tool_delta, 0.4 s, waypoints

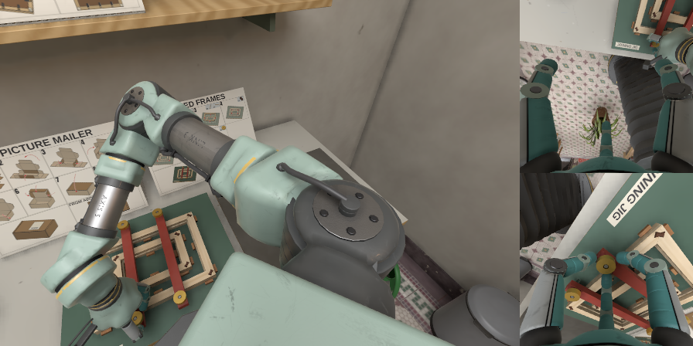R -278 614 162, -1 100 0, -63 0 78, 34, tips 0 -25 147, 22 13 147, -22 13 147. L -415 340 13, 0 100 0, 42 0 91, 142, tips 0 82 147, 71 -41 147, -71 -41 147. Base. Head -65 44. Camera 685, 0 70 72, 100 0 0

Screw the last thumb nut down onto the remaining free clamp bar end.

R500500499501500391499t500500500i500500500m500500500 B500500500
